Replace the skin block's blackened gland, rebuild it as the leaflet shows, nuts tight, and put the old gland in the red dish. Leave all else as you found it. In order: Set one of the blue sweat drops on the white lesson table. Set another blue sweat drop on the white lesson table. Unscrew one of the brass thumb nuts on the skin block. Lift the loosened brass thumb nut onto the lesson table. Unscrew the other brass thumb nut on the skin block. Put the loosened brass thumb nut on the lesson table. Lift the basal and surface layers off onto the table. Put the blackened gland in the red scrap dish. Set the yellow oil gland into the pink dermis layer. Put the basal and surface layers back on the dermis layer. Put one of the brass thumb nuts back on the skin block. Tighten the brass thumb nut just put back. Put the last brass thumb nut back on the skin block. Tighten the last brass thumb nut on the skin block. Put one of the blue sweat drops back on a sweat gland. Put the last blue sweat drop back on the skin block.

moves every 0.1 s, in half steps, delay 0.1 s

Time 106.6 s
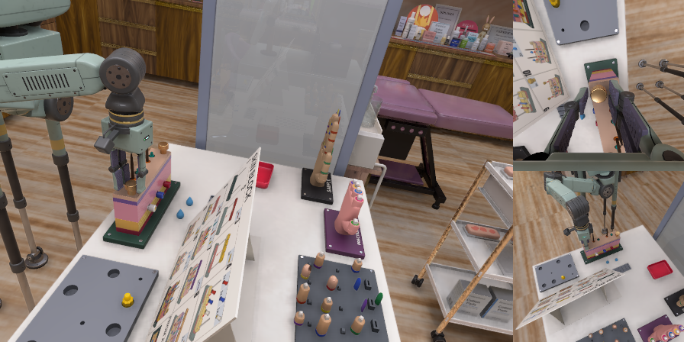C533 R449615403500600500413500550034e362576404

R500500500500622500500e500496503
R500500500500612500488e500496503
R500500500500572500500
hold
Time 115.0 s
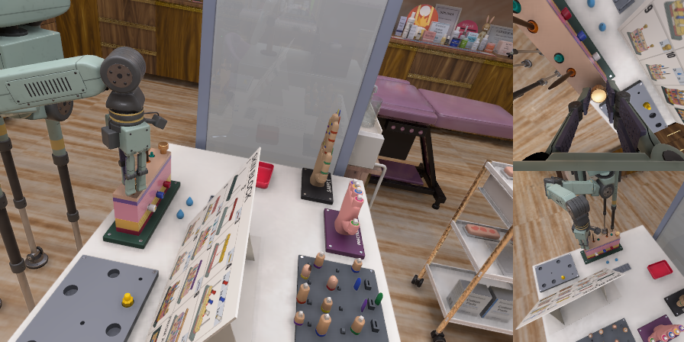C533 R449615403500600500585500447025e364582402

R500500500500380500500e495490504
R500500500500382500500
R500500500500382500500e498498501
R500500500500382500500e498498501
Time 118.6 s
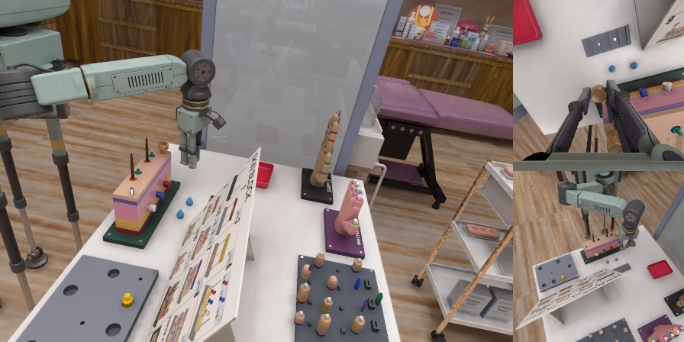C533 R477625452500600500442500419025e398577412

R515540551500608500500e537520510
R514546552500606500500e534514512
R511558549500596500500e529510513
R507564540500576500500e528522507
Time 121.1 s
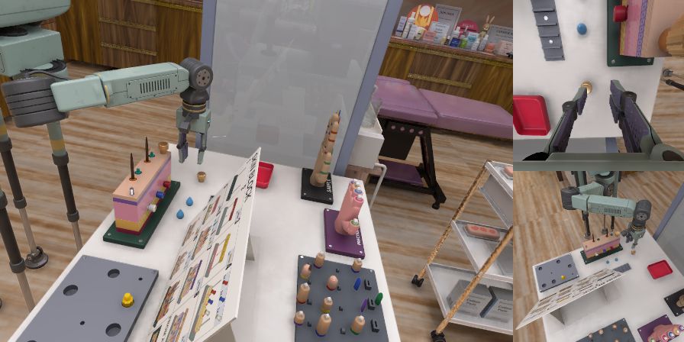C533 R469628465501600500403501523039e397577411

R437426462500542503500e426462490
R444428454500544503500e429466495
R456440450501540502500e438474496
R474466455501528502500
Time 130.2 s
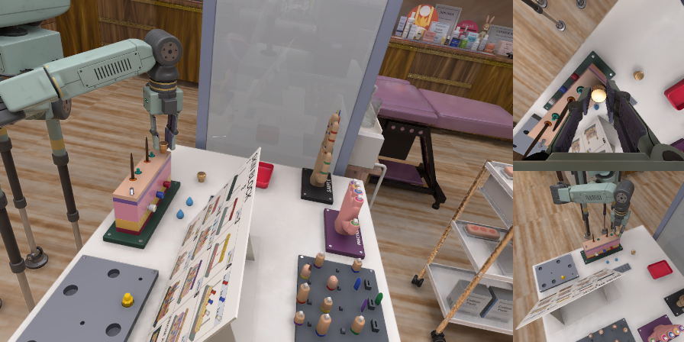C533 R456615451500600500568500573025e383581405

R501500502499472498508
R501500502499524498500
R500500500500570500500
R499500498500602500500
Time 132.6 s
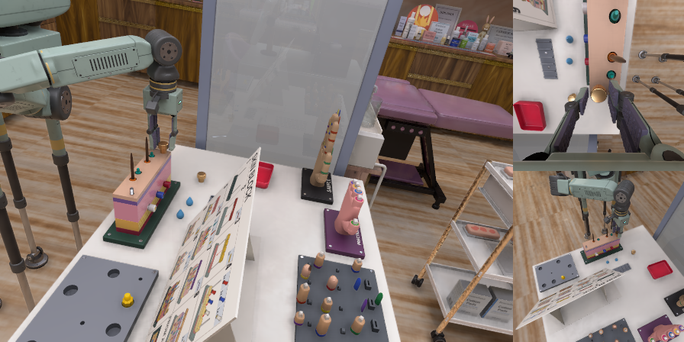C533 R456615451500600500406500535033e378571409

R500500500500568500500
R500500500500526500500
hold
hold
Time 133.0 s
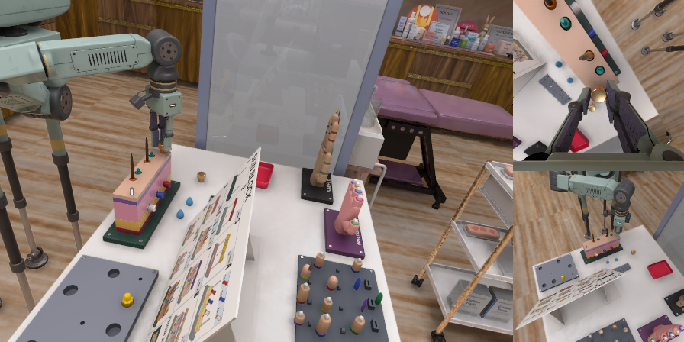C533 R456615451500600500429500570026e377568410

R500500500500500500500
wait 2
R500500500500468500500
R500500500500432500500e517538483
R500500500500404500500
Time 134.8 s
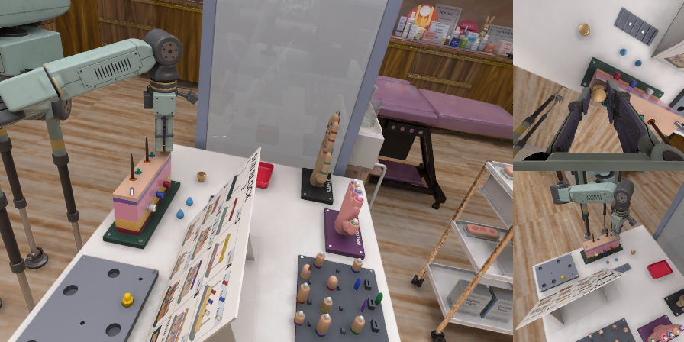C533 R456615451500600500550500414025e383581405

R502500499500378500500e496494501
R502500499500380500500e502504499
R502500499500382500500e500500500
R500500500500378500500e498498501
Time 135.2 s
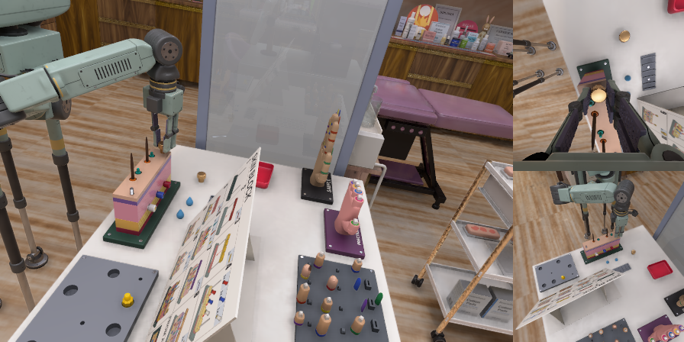C533 R456615451500600500597500474025e383581405

R500500500500378500500e502504499
R502500499500380500500e502502499
R500500500500382500500e502504499
R500500500500400500500e497494502
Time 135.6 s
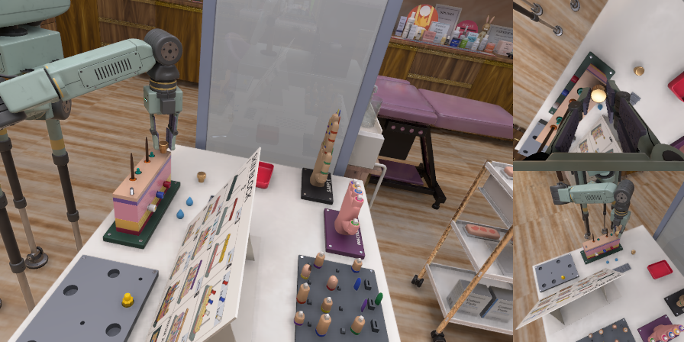C533 R456615451500600500574500567025e383582405

R500500500500426500510e498496501
R500500500500474500508
R500500500500522500500
R500500500500570500500
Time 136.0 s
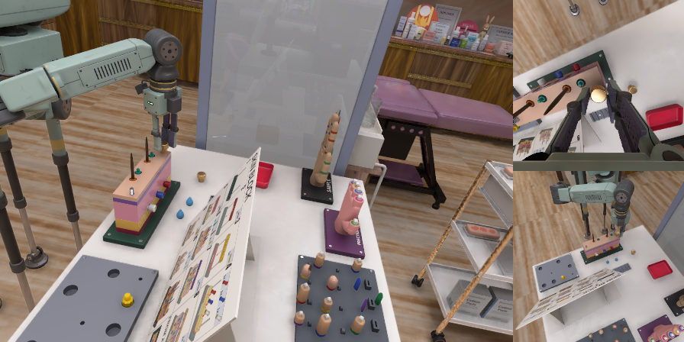C533 R456615451500600500557500582034e383580405

R500500500500602500500e475450516
R500498500500614500500e479458515
R500498500500618500500e487476509
R500500500502618499500e498498501
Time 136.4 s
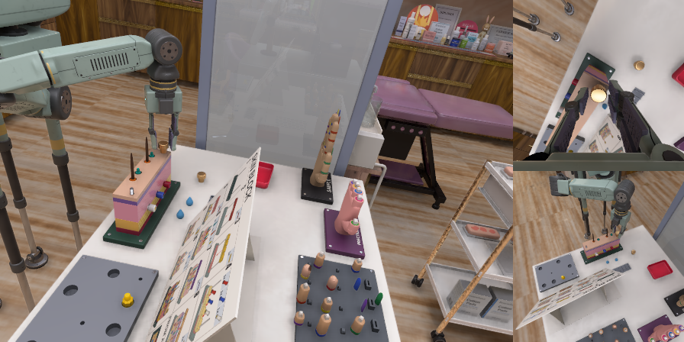C533 R456615451500600500599500517034e379572408

R502500499502618499500e500506497
R500500500500618500500e500500500
R500500500500618500500e501498502
R500500500500618500500e502504499
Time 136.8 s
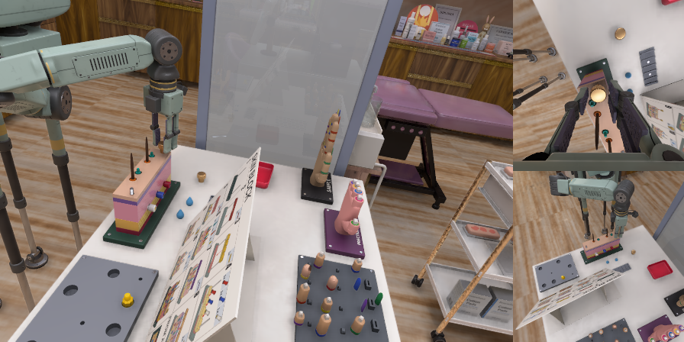C533 R456615451500600500577500436034e379572408

R500500500500618500500e500500500
R500500500500620500500e500498500
R500500500500618500500e502504499
R500502500500618500500e502504499
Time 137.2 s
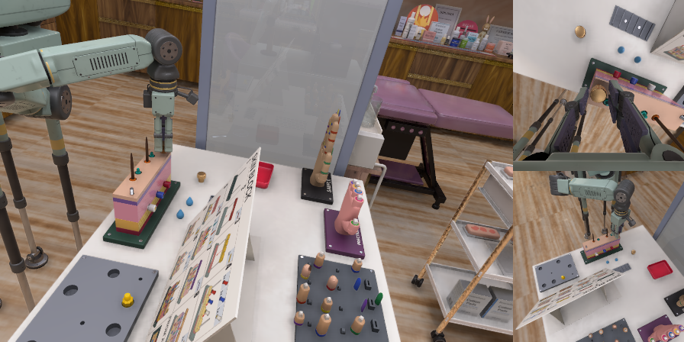C533 R456615451500600500511500401034e379572408

R500500500500618500500e498498501
R500498500500616500500e502502499
R500500500500620500500e503506498
R500502500500616500500e500498500
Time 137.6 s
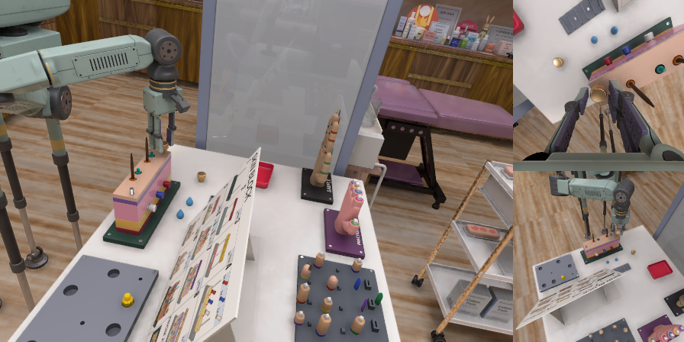C533 R456615451500600500424500436034e379573407

R500500500500618500500e500500500
R500500500500618500500e498496501
R500500500500620500500e496490505
R500500500500618500500e493484508
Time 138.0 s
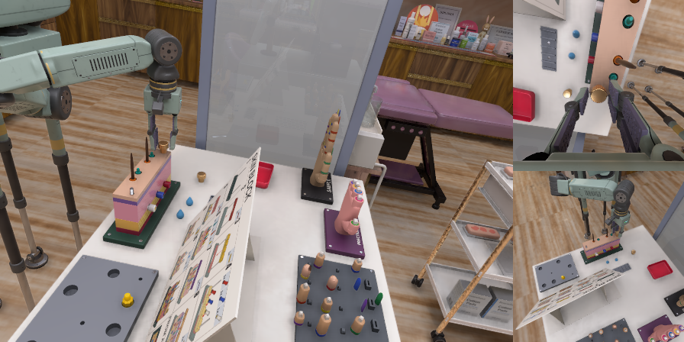C533 R456615451500600500401500517034e379572408

R500500500500608500488e495488506
R500500500500570500500
hold
hold
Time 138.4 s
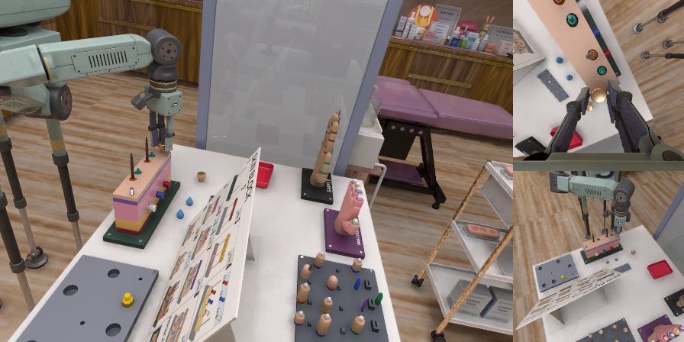C533 R456615451500600500423500564026e377569409

hold
hold
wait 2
R500500500500468500500
R500500500500432500500
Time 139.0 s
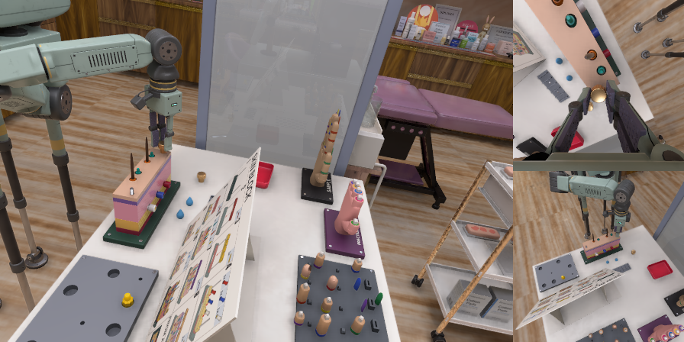C533 R456615451500600500422500562025e378571409

R500500500500406500500e526550481
R500500500500390500500
R500500500500384500500e522542486
R500500500500384500500e511520495
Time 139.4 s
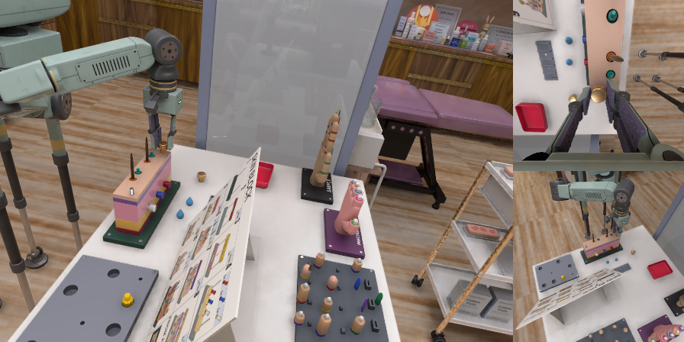C533 R456615451500600500400500494025e383580405

R500500500500382500500e500500500
R500500500500382500500e500500500
R500500500500382500500e503502500
R500500500500384500500e498496501
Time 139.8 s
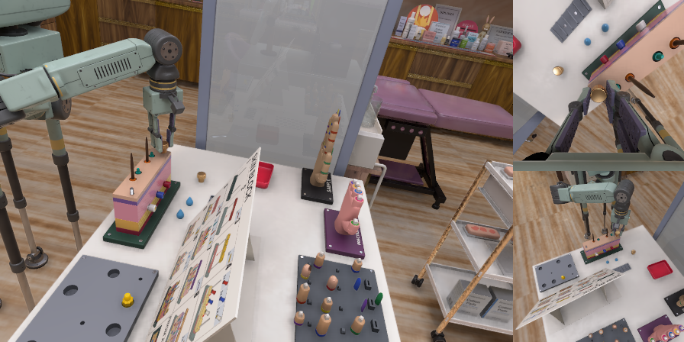C533 R456615451500600500440500420025e383581405

R500500500500384500500e500502500
R500500500500380500500e503502500
R500500500500380500500e500494503
R500500500500380500500e502502499
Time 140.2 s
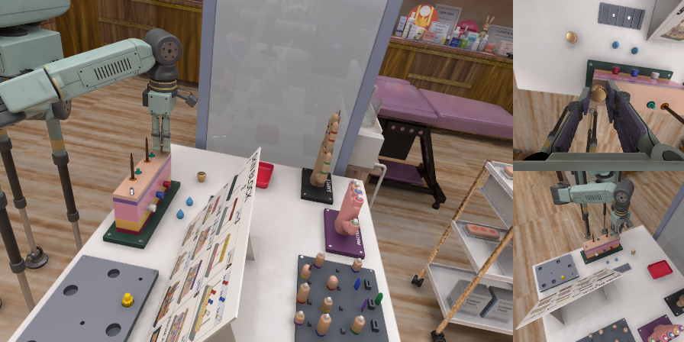C533 R456615451500600500523500403025e383581405

R500500500500384500500e503502500
R500500500500384500500e497494502
R500500500500382500500e503502500
R500500500500382500500e503500500
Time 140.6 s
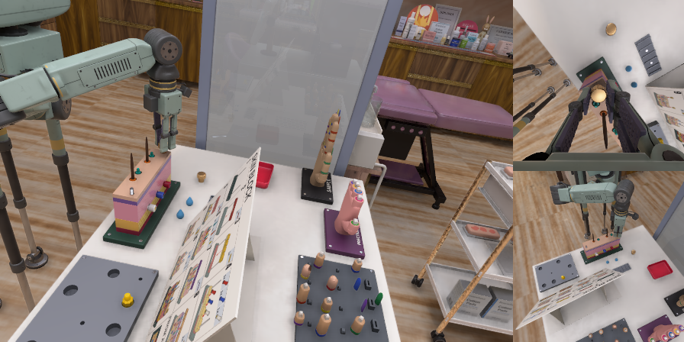C533 R456615451500600500589500454025e383581405

R500500500500382500500e498496501
R500500500500380500500e500502500
R500500500500382500500e504500502
R500500500500382500500e503500500
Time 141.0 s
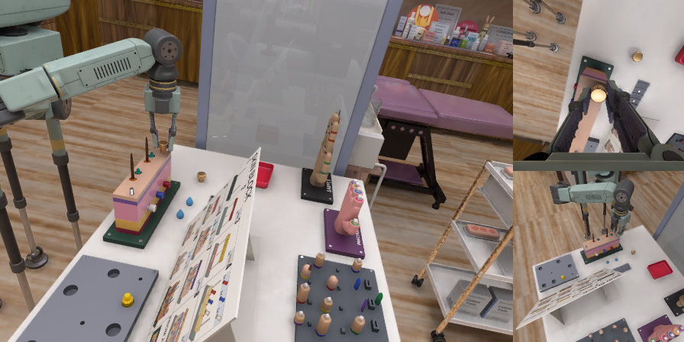C533 R456615451500600500596500528025e383581405

R500500500500384500500e500500500
R500500500500380500500e501498502
R500500500500382500500e504506499
R500500500500384500500e506508498
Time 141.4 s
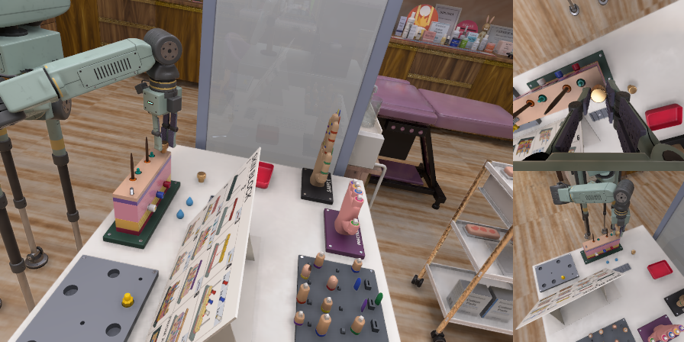C533 R456615451500600500530500595025e383582405

R500496500500402500500e506502501
R500494500500424500500
R500496500500458500500
R502500499500486500500
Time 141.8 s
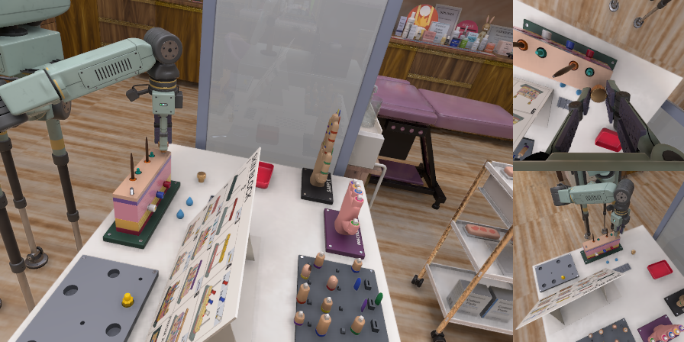C533 R456614451500600501466500594025e385584404

hold
hold
R500492500
R500484500500502500500
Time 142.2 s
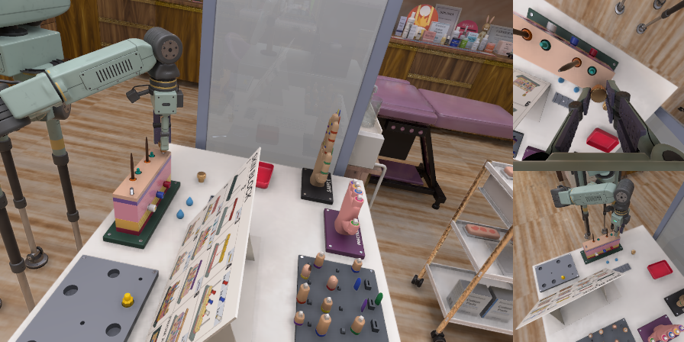C533 R456614451500600500463500593025e385584404

R504476502500516500500
R511472502500534500500e501464514
R522478503500560500500e500452520
R530490503500586500500
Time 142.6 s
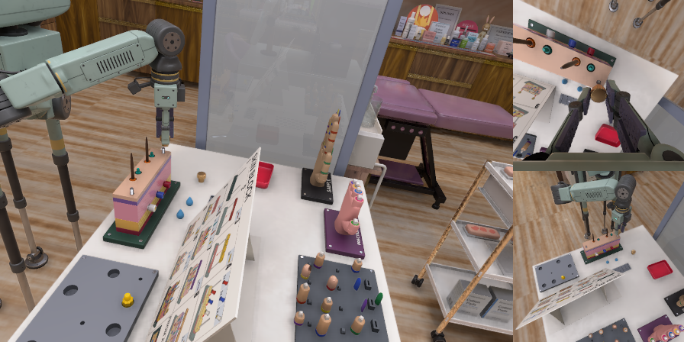C533 R458608451500600500488500599025e385577407

R532504504500600500500
R531512505499604498500e509476516
R527516503499604498500e515490511
R524518502500606500500e520508503
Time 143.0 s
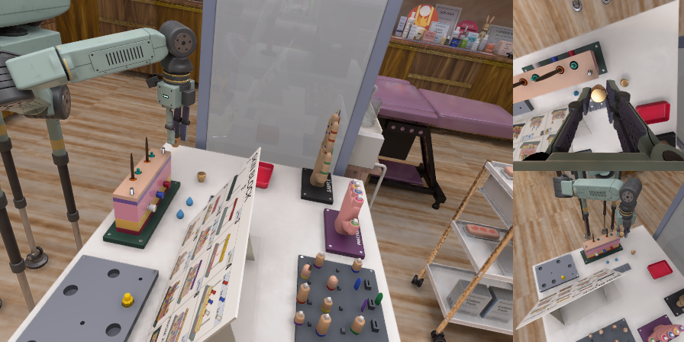C533 R465610452500600500559500580025e388571411

R522520503500606500500e515502504
R520522503500606500500e516508501
R517520503499604498500e514510499
R516522501500604500500e513516498
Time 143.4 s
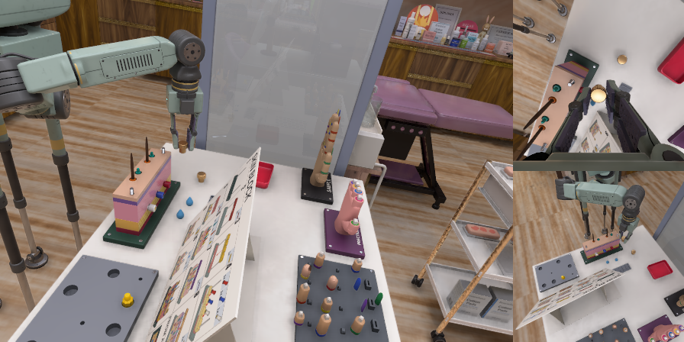C533 R469615453500600500599500516025e392573411

R516522501500606500500e510508500
R514522502500606500500e512512499
R514522502499606498500e509508498
R511524502499604498500e510512497
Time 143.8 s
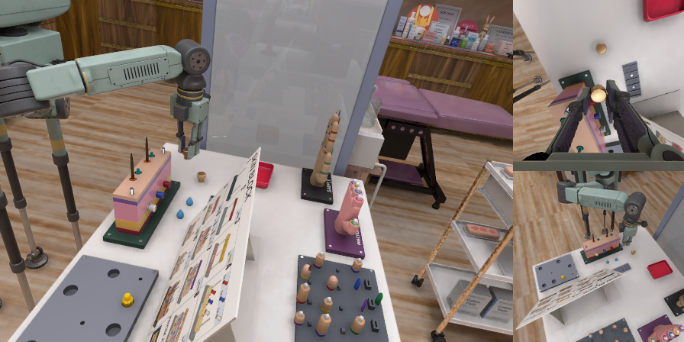C533 R472620453500600500581500442025e394575411

R511524502500606500500e506502501
R511524502502606499500e509512498
R511522502500606500500e507508500
R508526501500604500500e510510500
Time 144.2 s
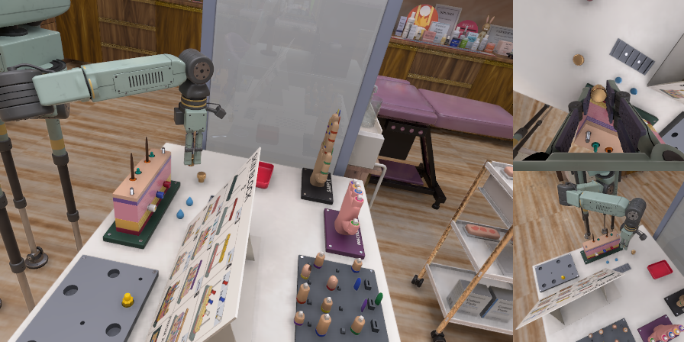C533 R475625453500600500516500401025e396577411

R508526501499604498500e506510498
R508526501499606498500e504508499
R508528501500604500500e508516497
R508530501502604499500e506510498
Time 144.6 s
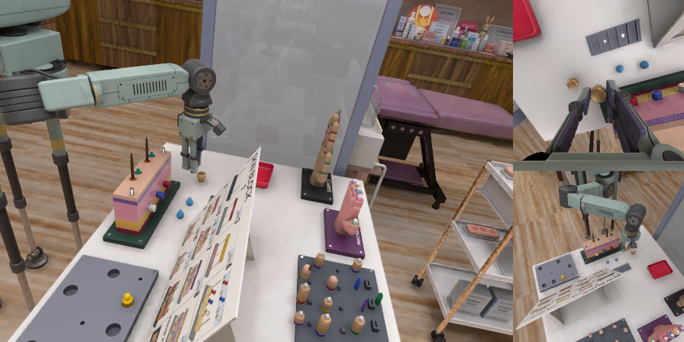C533 R477631454500600500442500418025e398579411

R508532501500606500500e508520494
R506532501500606500500e508516497
R506540501500602500500e504508499
R504544499500590500500
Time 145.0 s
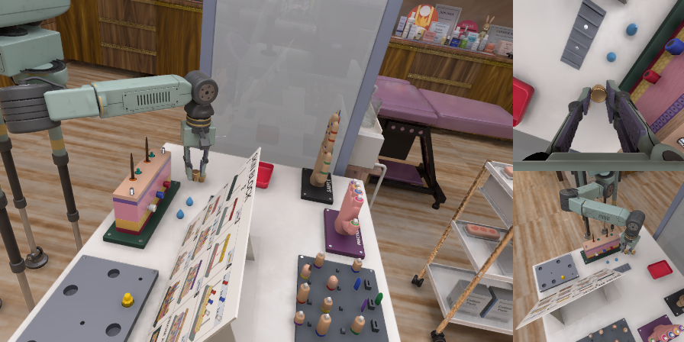C533 R478639454500600500402500481025e399582410

R503546500500564500500
R503540500500534500500
R500528500500516500500
R500514500
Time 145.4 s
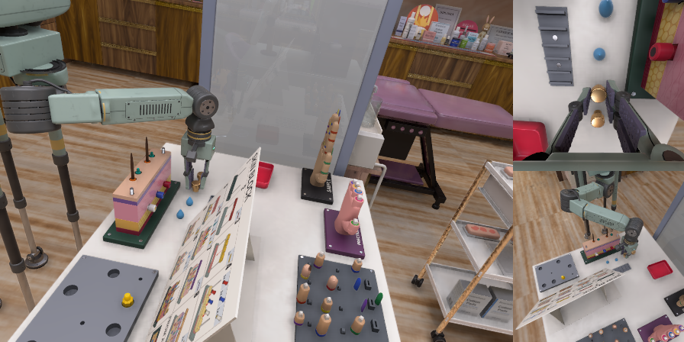C533 R479647454500600500401500513025e400583410

hold
hold
R500502500500500500514
hold
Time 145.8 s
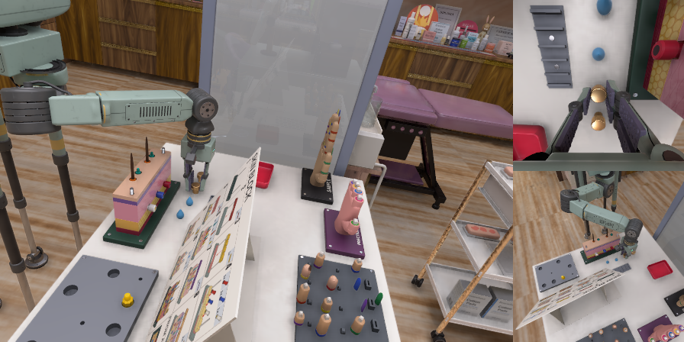C533 R479648454500600500401500514026e400583410

hold
hold
R500498500
R500488500
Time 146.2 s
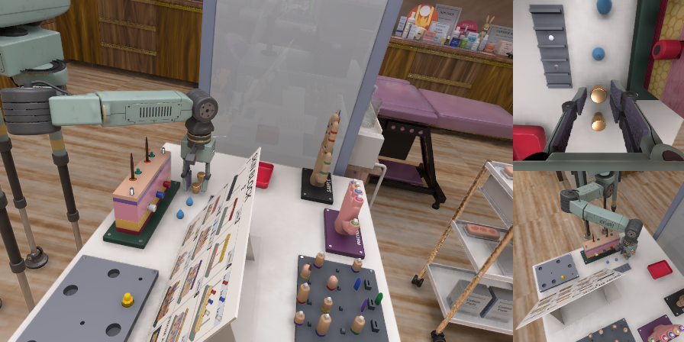C533 R479648454500600500401500514039e400583410

R502476499
R502452496e497492502
R501432492500500500508e499502498
R500416483e496492501
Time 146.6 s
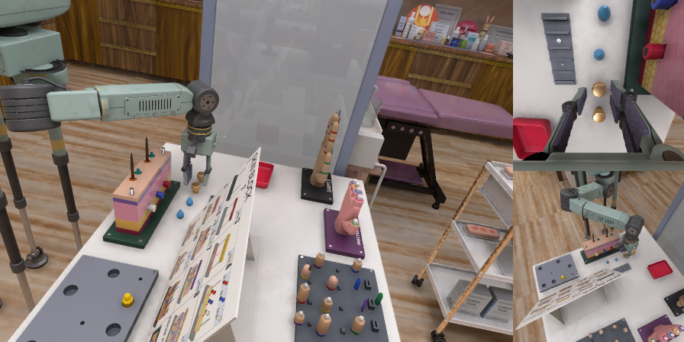C533 R479638453500600500401500514040e399582410

R500410473500500500515e492476506
R496410458
R489418444500500500511
R474434435
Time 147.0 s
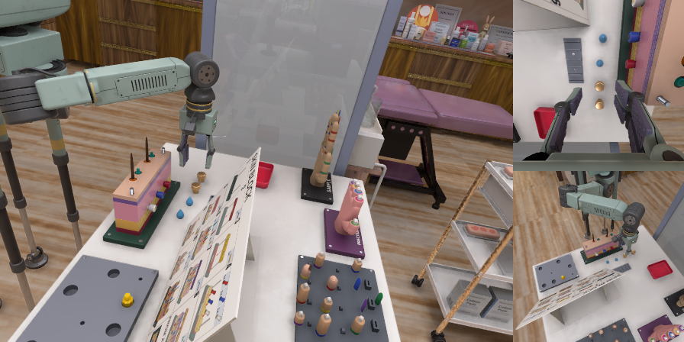C533 R478620445500600500401500514058e396577411

R459448428500500500511
R443468430
R429488438498500501506
R419510458
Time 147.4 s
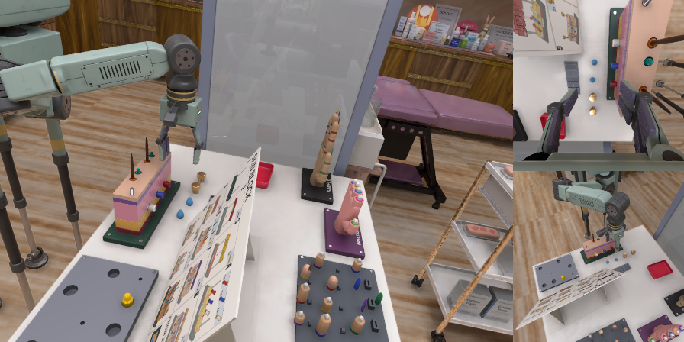C533 R468612432501600500401501514070e386575409

R417526474
R431536491501500502500
R450540500e454528484
R471540504
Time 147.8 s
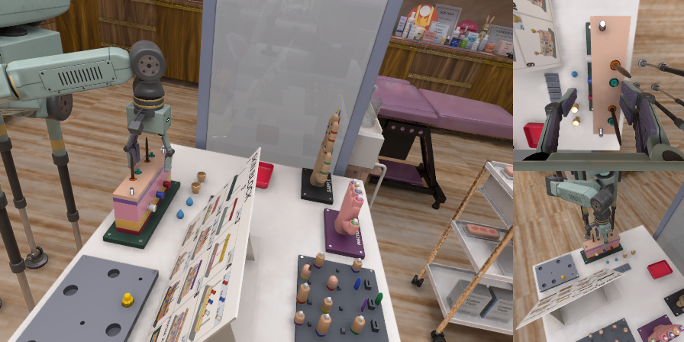C533 R451619427501600500401501514072e367579403

R488534504
R497522502
R500512500
hold
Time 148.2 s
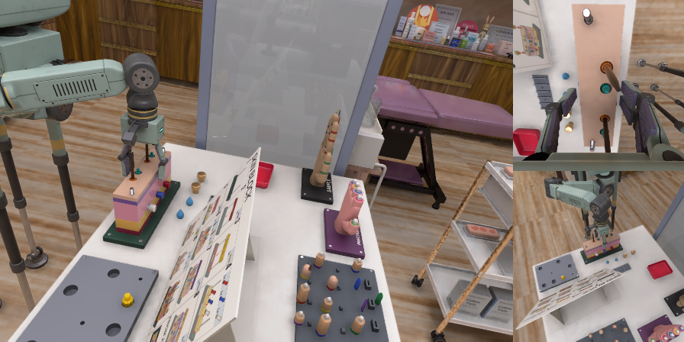C533 R450624428500600500401500514072e365582402

hold
R500500500500500500475
hold
hold
hold
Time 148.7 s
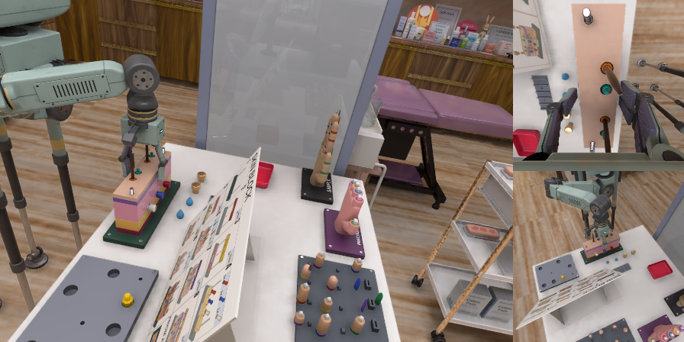C533 R450624428500600500401500514067e365582402

hold
hold
hold
hold
